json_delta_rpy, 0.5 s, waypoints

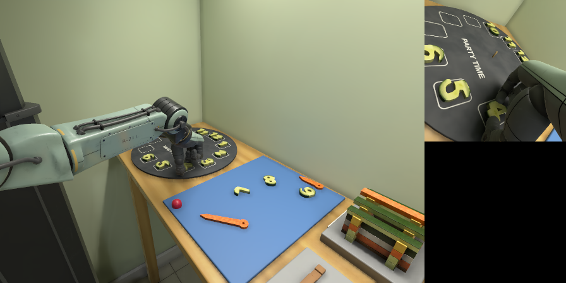R 138 375 867, 0 2 -100, -5 100 2, 14, tips 22 32 129, 23 78 130, 8 53 80, -13 50 71. Base. Camera 415 -185 1270, -28 85 -44, 95 32 0

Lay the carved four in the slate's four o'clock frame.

{"arm": {"position": {"x": 0.0, "y": 0.1, "z": 2.4}, "grip": 0.15, "thumb": {"thumb_x": -0.1, "thumb_y": -2.3, "thumb_z": -0.1}, "index": {"index_x": 0.0, "index_y": 2.5, "index_z": -0.1}, "middle": {"middle_x": 0.0, "middle_y": 0.0, "middle_z": -0.1}, "ring": {"ring_x": 0.0, "ring_y": 0.0, "ring_z": -0.1}}}
